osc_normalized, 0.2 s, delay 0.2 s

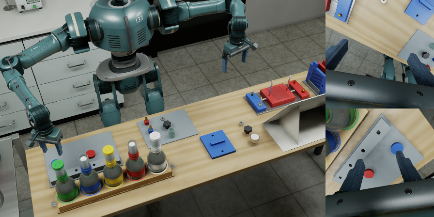R 458 -438 980, 0 0 -100, -55 -83 0, 58. L 371 420 1119, 1 0 -100, 29 -96 1, 110. Base. Camera 1576 -303 2169, -69 22 -69, 33 94 -3

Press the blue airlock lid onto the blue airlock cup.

[-0.147, -0.025, -0.237, 0.000, 0.000, 0.000, -0.06, 0.000, 0.000, 0.000, 0.000, 0.000, 0.000, -1.00, 0.000, 0.000, 0.000]
